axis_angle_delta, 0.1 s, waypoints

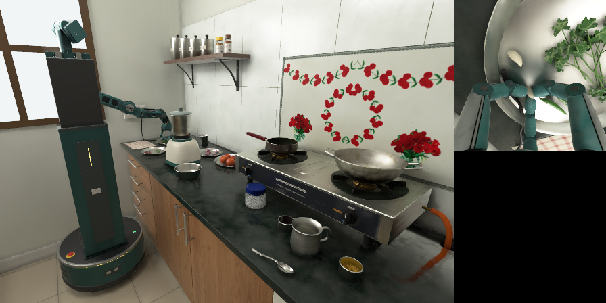R 200 -613 3, 0 0 -100, -61 79 0, 11, tips 0 -15 137, 12 7 137, -11 7 137. Base. Camera -1633 112 503, 77 -56 -30, -59 -81 0

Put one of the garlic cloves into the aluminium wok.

position: 0.0 0.0 2.0; rotation: 0.69 -0.15 0.70 0.7; gripper: 0.0; thumb: 0.0 0.5 -0.4; index: -0.8 -0.5 -0.6; middle: 0.8 -0.4 -0.6
base: 0.1 0.0 0.0
